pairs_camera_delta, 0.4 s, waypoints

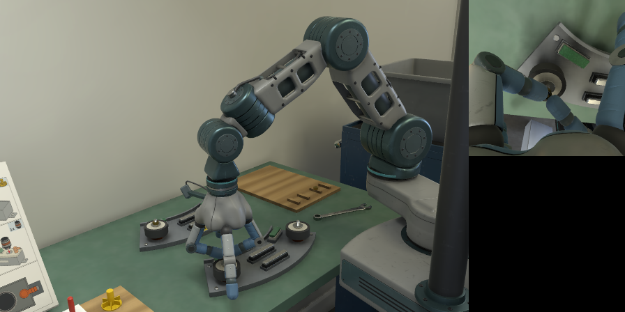R -17 216 984, 4 94 34, 99 -8 11, 5, tips 0 -12 127, 112 0 147, 0 12 127, -112 0 147. Camera 582, -4 -94 -34

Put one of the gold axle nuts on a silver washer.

position x=+0 y=+6 z=+2 rotation rx=-0.4 ry=-0.1 rz=+0.1 grip=-3 thumb thumb_x=+0 thumb_y=+1 thumb_z=-1 index index_x=+0 index_y=+0 index_z=+0 middle middle_x=+0 middle_y=-1 middle_z=-2 ring ring_x=+0 ring_y=+0 ring_z=+0
